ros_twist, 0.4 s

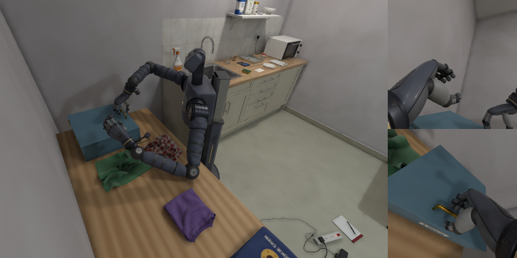R 542 -33 952, 0 0 -100, 88 48 0, 36, tips 15 22 125, 21 72 125, 4 73 126, -12 73 122, -28 76 109. L 529 239 1081, 35 -94 4, -57 -25 -78, 42, tips 15 -18 124, 21 -75 125, 4 -75 125, -12 -76 122, -28 -78 109. Base. Camera 291 1092 1690, -18 -76 -62, -98 16 9

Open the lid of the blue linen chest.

right_twist: {linear: {x: 0.000, y: 0.001, z: 0.018}, angular: {x: 0.00, y: 0.00, z: 0.00}}
right_gripper: {position: 0.036}
right_thumb: {thumb_x: 0.000, thumb_y: 0.000, thumb_z: 0.000}
right_index: {index_x: 0.000, index_y: 0.000, index_z: 0.000}
right_middle: {middle_x: 0.000, middle_y: 0.000, middle_z: 0.000}
right_ring: {ring_x: 0.000, ring_y: 0.000, ring_z: 0.000}
right_little: {little_x: 0.000, little_y: 0.000, little_z: 0.000}
left_twist: {linear: {x: -0.001, y: 0.005, z: -0.001}, angular: {x: 0.14, y: 0.02, z: -0.01}}
left_gripper: {position: 0.042}
left_thumb: {thumb_x: 0.000, thumb_y: 0.000, thumb_z: 0.000}
left_index: {index_x: 0.000, index_y: 0.000, index_z: 0.000}
left_middle: {middle_x: 0.000, middle_y: 0.000, middle_z: 0.000}
left_ring: {ring_x: 0.000, ring_y: 0.000, ring_z: 0.000}
left_little: {little_x: 0.000, little_y: 0.000, little_z: 0.000}
cmd_vel: {linear: {x: 0.000, y: 0.000}, angular: {z: 0.000}}
